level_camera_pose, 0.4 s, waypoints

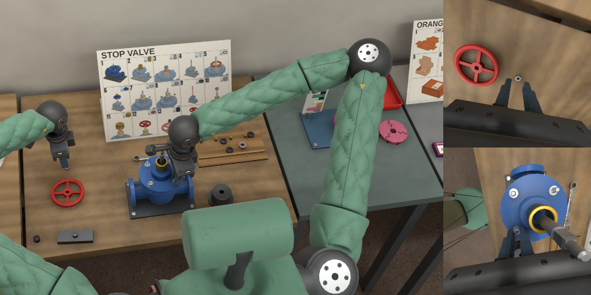R 15 1511 1050, -6 100 -2, -36 0 93, 12. L -327 1605 1161, 7 100 2, -24 0 97, 25. Base. Camera 2437, 8 79 61, 100 -10 0
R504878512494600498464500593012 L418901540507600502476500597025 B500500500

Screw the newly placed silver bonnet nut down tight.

R504877512493600500502500600007
